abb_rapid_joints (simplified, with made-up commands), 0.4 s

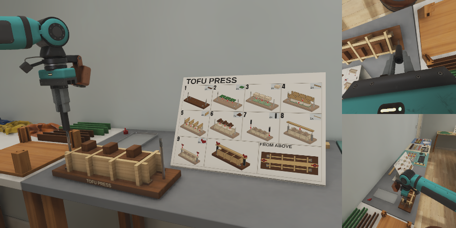R joints 2 -14 103 1 91 -14, 507 -12 1056, 0 1 -100, -21 98 1, 21. Base. Camera 126 -773 1185, 75 63 -22, 63 -77 -7
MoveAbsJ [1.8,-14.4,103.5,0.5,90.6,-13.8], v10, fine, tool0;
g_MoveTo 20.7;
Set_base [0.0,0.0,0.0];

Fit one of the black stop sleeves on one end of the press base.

MoveAbsJ [1.8,-14.5,104.8,0.5,89.2,-13.9], v30, fine, tool0;
g_MoveTo 10.8;
Set_base [0.0,-0.1,0.0];
